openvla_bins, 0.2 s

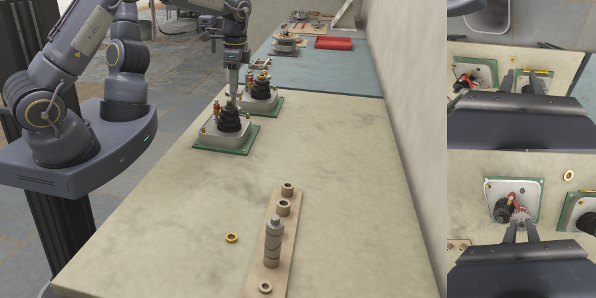R 31 -186 1046, 0 87 49, 17 -49 86, 21. L -43 -342 1212, 0 87 49, 29 -47 83, 33. Base. Camera 1358, 0 -87 -49

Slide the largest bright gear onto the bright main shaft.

129 136 132 128 128 128 0 128 128 128 128 128 128 76 128 128 128
